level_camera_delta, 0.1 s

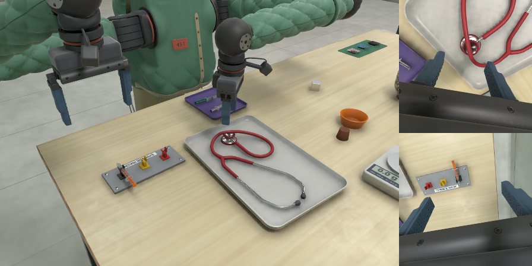R -194 308 522, 0 100 0, -80 0 -59, 110. L 79 456 739, 0 100 0, -30 0 -95, 66. Camera 545, 0 58 82, 100 0 0

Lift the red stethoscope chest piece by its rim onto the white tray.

R500500500500500500500 L501506499500504500500
